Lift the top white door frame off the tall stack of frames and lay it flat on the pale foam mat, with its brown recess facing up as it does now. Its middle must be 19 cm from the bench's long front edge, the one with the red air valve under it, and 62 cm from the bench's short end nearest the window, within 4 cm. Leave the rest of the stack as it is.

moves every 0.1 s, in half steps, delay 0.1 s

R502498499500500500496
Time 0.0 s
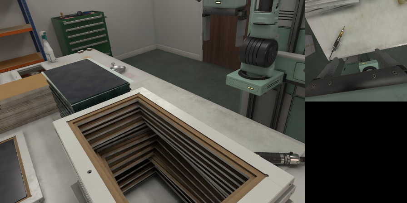C530 R553550416500600500441500581110e613485476

R497500492498494501500
R491502482498482501490
R482502468496472501500
R474502456494464502495
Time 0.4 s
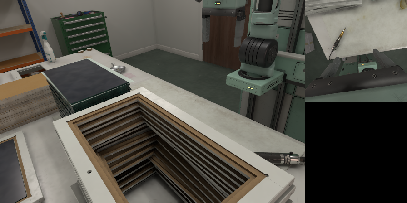C530 R550550411500600498430501572095e611485474

R468504446494460500500
R465506438494460500494
R460506431494460502500
R459506428494460502495
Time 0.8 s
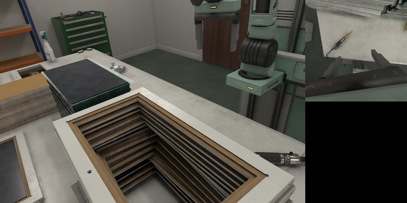C530 R543551400500600495415503552089e601486465

R457508428494462502500
R457508428494462502494
R457508428492460503500
R459510428492460501495
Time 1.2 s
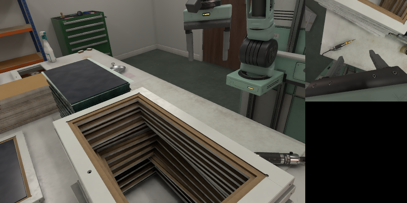C530 R534553385501600491404504526078e590489454

R460510430494460500500
R459512428494460502497
R458512430492462503500
R458514430492460503500
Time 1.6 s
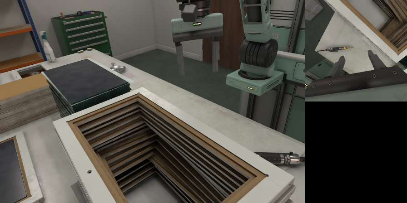C530 R525556371504599488400504498070e577496444

R461514433494460500500
R466516440494460500500
R471514449492460503500
R477512459492462503500
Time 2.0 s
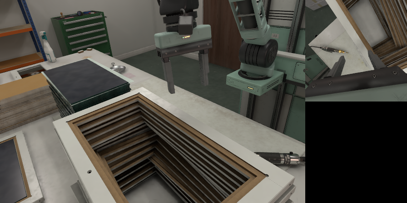C530 R518559358507599485405503470070e566505434

R485510469494464502500
R488510479494468502500
R494508483496474501500
R496506489498480501500
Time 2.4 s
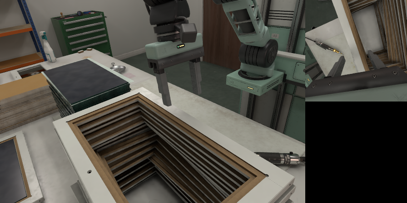C530 R514562353510598484414500448070e561511430

R500502494498488501500
hold
R503498501
hold
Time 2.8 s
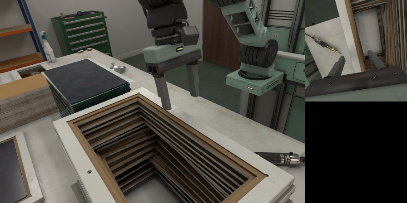C530 R514562352511598484417500444070e560512429

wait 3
R504496501
hold
R504496501
hold
hold
R507512502500498500500
R511528502
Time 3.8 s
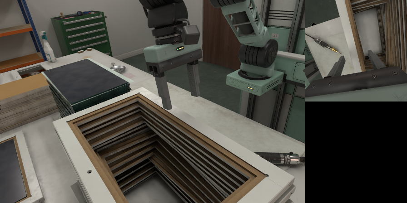C530 R514562352511598484417500444070e560512429

R513546502
R513558502
R509558501
R504548501
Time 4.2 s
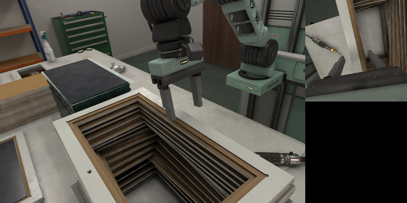C530 R517572352511598484418500443070e561511430

R503534501
R503522501
hold
hold
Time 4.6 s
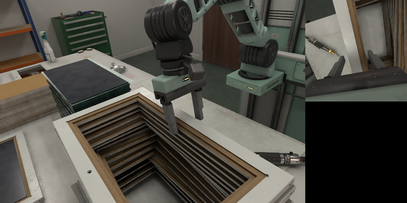C530 R517579352511598484418500443070e560511430

R501498502
R501498502500500500460
R503498501500500500460
R503498501500500500460
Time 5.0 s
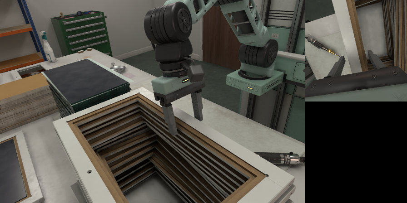C530 R517579352511598484418500443070e560511430

hold
R503498501500500500460
R504498501500500500490
R503498501500500500490
R503498501500500500490
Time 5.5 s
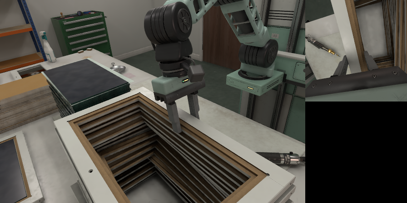C530 R517579352511598484418500443047e560511430

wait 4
R503494501
R502492499
R502486499
R503480501
R503472501
R502464499
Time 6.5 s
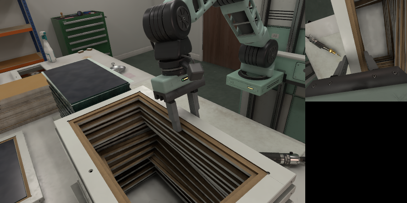C530 R517577353513598485418502443047e560512430

R501456497
R500450500
R500452500
R500462500
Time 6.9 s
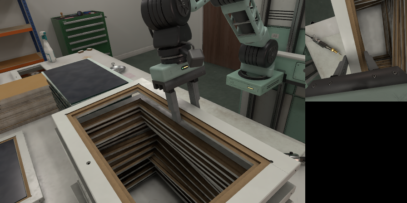C530 R517569353513598485418502443047e561511430

R502478499
hold
hold
R504494518
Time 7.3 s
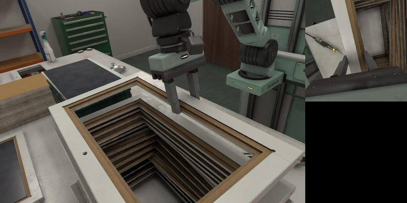C530 R517566352513598485418502443047e561511430

R507494538496500506500
R512492568
R517492589
R521492605
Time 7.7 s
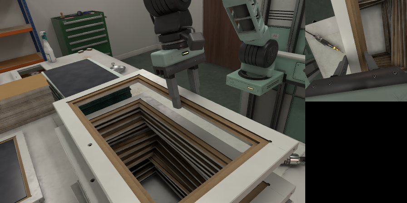C530 R519566362512598484418500443047e566502441

R523494611
R524494613
R524494613
R522492613
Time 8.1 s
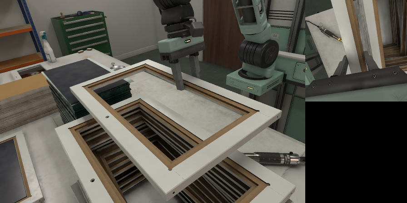C530 R524566387512598483418500443047e577492455

R522492613
R521492611499498503500
R522492613
R522492613499500504500
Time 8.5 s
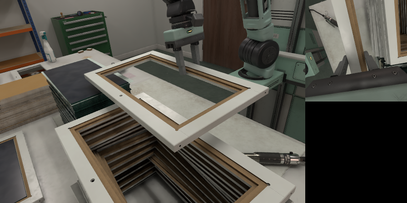C530 R528565408513598484419501442047e590487465

R522494613
R524494613
R522494613
R522496613
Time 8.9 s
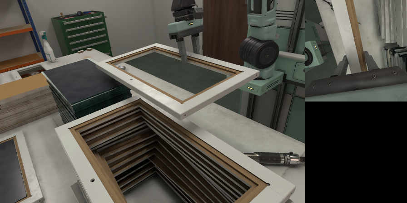C530 R532565431512598484419500442047e603485471

R522502613499500503500
R521512611
R520522610
R520536603
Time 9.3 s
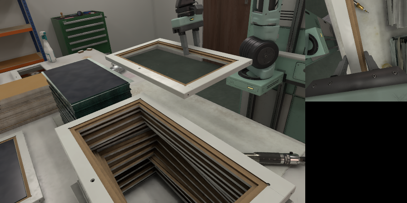C530 R537567454512598484419500441047e611485474

R518548596
R516564586
R514578574
R512592557
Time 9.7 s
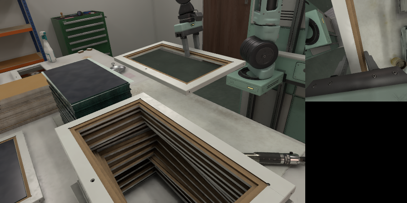C530 R540579473512598484419500441047e609485475

R509600543
R506606528
R504608516
R502608506
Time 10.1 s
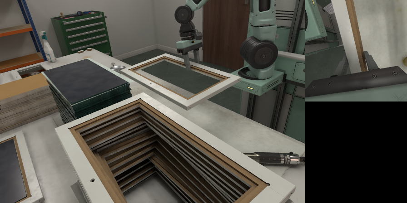C530 R542601481512598484419501442047e594486476

R502608499
R502608499
R502604499
R502588499e409542537
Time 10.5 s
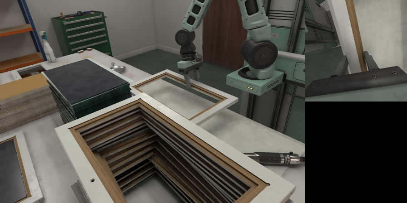C530 R542627481512598484419501442047e572493478

R500568500e432538548
R499546498e457532545
R501530497e473522537
R501518497e485514529
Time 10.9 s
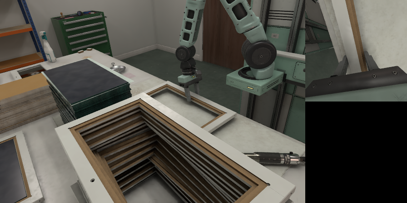C530 R542638481512598484419501442047e560500485

R502510499e492512524
R502504499e498508511
Re499504503
Re499502503
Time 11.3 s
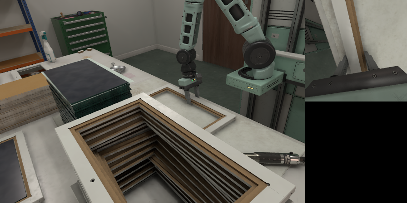C530 R542641481511598483419499441047e559501488

Re499502503
Re501504502
Re501504502
Re499502504
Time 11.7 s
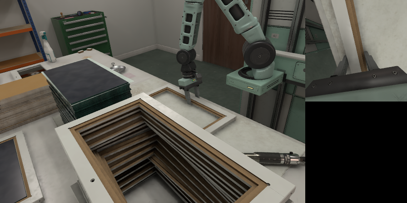C530 R542641481511598483419500442047e558501488

R502498499500500500523
hold
hold
hold
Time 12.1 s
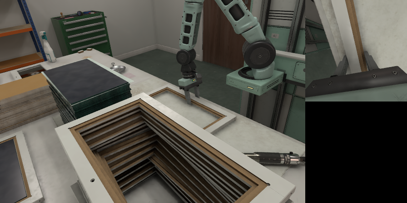C530 R542641481512598484419500442070e558501488

hold
hold
R502490499
R502476499e524484496
R502454499e547472489
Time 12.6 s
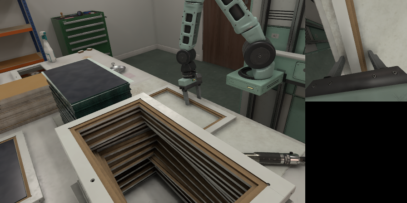C530 R542639481512598483419500442070e560499487

R502428499e573458478
R502412499e589454470
R502406499
R502418499
